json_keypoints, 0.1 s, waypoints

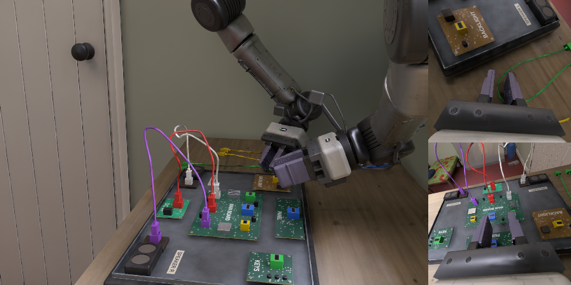R 74 -70 101, -57 72 -40, 79 62 0, 33. L 248 101 28, -73 -3 -68, -4 100 0, 21. Base. Camera -476 -478 344, 66 70 -27, 73 -68 1
{"right": {"points": [141.9, -156.2, 148.6, 52.9, -86.1, 101.0, 94.4, -53.3, 100.9]}, "left": {"points": [336.0, 104.9, 109.2, 247.1, 121.7, 27.7, 248.9, 80.3, 27.7]}, "base": [0.0, 0.0, 0.000]}

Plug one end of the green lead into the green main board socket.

{"right": {"points": [141.7, -156.3, 148.6, 52.7, -86.1, 101.1, 94.2, -53.4, 100.9]}, "left": {"points": [335.3, 106.1, 103.3, 246.7, 122.4, 21.3, 248.9, 81.0, 21.3]}, "base": [0.1, 0.4, -0.001]}
